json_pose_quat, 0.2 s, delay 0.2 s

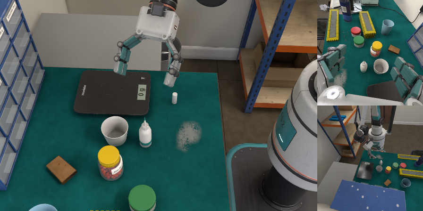R 571 80 215, 22 77 -60, 94 -33 -8, 111. Camera 526 600 784, 1 -61 -79, -100 -4 1
{"arm": {"position": [0.571, 0.080, 0.215], "rotation": [0.286, -0.741, -0.502, -0.342], "gripper": 0.111}}

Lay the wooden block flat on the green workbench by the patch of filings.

{"arm": {"position": [0.650, 0.136, 0.197], "rotation": [0.213, -0.820, -0.462, -0.261], "gripper": 0.107}}
